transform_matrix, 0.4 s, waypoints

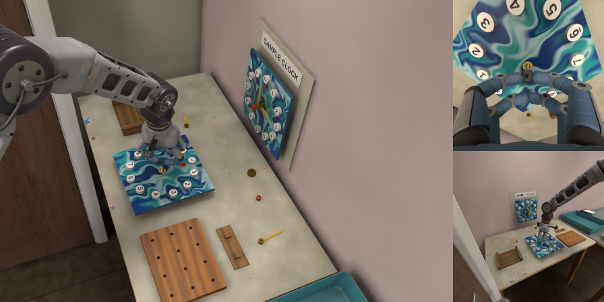R 837 334 868, 8 12 -99, -80 59 0, 14, tips 19 -16 131, 18 14 131, -18 5 130, -18 -7 130. Base. Camera 630 -412 1723, 32 60 -73, 91 -40 7
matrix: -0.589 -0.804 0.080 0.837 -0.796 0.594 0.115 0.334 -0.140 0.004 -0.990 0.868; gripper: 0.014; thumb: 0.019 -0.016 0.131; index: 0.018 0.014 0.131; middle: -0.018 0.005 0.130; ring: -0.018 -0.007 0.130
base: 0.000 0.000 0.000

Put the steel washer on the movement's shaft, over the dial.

matrix: -0.584 -0.808 0.077 0.837 -0.798 0.589 0.126 0.334 -0.147 0.012 -0.989 0.862; gripper: 0.000; thumb: 0.019 -0.011 0.129; index: 0.018 0.009 0.128; middle: -0.018 0.001 0.127; ring: -0.018 -0.003 0.128
